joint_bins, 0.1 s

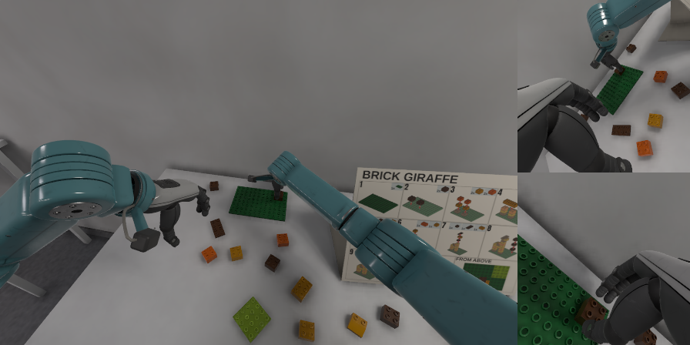R joints 61 -1 -53 53 11 -68 54, 650 -47 41, 0 1 -100, 99 -15 0, 36, tips 15 22 124, 20 72 126, 4 73 125. L joints 53 43 -39 143 53 -102 47, 384 151 219, -4 1 -100, -91 42 4, 68, tips 15 -7 124, 21 -89 126, 4 -91 125. Torso joints 311. Base. Head 2 42. Camera 151 3 573, 74 3 -67, 4 -100 0

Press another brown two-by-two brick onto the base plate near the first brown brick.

129 132 130 142 133 121 121 159 128 127 128 129 130 128 128 129 128 131 118 121 127 127 128 124 167 128 128 128 128 128 128 128 129 128 128 128 128 128 128 128
